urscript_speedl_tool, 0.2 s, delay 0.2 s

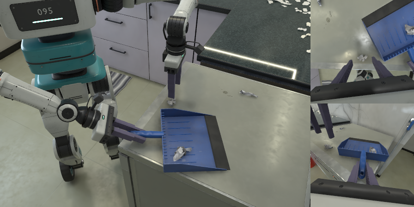R -60 689 561, 85 53 2, 3 0 -100, 22. L 64 646 767, 0 100 0, -32 0 -95, 76. Camera 728, -1 69 72, 100 2 0

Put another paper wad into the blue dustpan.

speedl(in_tool([0.000, 0.000, 0.000, 0.00, 0.00, 0.00]), a=5) # right
rq_move(255) # right
speedl(in_tool([-0.008, -0.006, 0.133, 0.00, 0.00, 0.00]), a=5) # left
rq_move(104) # left
